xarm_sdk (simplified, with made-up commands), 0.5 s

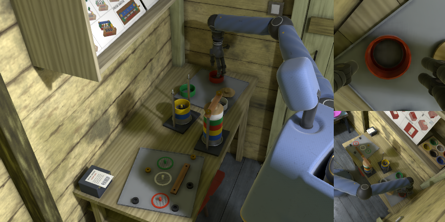R 926 -642 100, 0 0 -100, -89 46 0, 105, tips 0 -65 176, 15 63 178, -15 63 178. Base. Camera -271 932 1432, 56 -52 -65, -71 -70 -5
arm.set_servo_cartesian([925.6, -641.8, 99.8, 179.8, -0.1, -117.6])
arm.set_gripper_position(585)
arm.move_thumb(0.0, -64.5, 176.2)
arm.move_index(15.2, 63.1, 177.8)
arm.move_middle(-15.2, 62.6, 177.9)
base.move(0.0, 0.0, 0.0)

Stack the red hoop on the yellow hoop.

arm.set_servo_cartesian([926.1, -645.8, 80.8, 180.2, -0.2, -117.7])
arm.set_gripper_position(584)
arm.move_thumb(0.0, -63.9, 176.7)
arm.move_index(15.2, 62.4, 177.8)
arm.move_middle(-15.2, 62.4, 178.3)
